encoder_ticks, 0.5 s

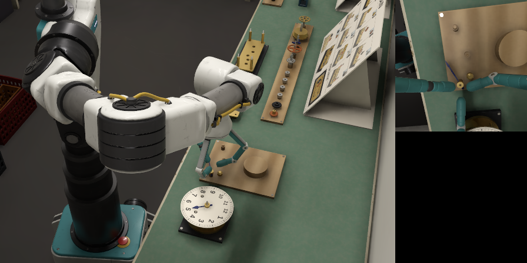R joints -50 128 49 125 -79 69 -66, 383 -179 23, -1 0 -100, 64 -77 0, 21, tips 0 -17 168, 14 8 168, -14 8 167. Torso joints 299. Camera 407 -1067 983, -5 73 -68, 100 7 0
1478,3507,2607,3475,1154,2834,1296,21,0,-17,168,14,8,168,-14,8,167,299

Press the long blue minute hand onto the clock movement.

1468,3509,2602,3475,1143,2822,1295,21,0,-17,168,14,8,168,-14,8,167,299
